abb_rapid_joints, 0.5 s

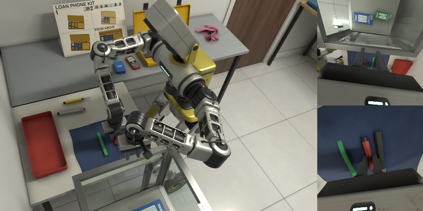R joints 95 -1 -111 87 -83 69 0, 390 67 16, 0 0 -100, -100 8 0, 15. L joints 113 61 -93 102 104 -104 123, 420 298 233, 0 0 -100, 99 -17 0, 32. Torso joints 352. Base. Camera 698 745 1152, -41 -51 -76, -86 49 13
T_ROB_R: MoveAbsJ [95.2,-0.7,-111.2,86.6,-83.1,69.3,-0.4], vmax, fine, tool0;
T_ROB_R: g_MoveTo 14.8;
T_ROB_L: MoveAbsJ [112.6,60.7,-93.0,101.9,104.3,-103.8,123.1], vmax, fine, tool0;
T_ROB_L: g_MoveTo 31.5;
Set_torso [352.0];
Set_base [0.0,0.0,0.0];

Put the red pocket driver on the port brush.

T_ROB_R: MoveAbsJ [95.2,-0.6,-111.2,86.6,-83.2,69.3,-0.4], vmax, fine, tool0;
T_ROB_R: g_MoveTo 29.8;
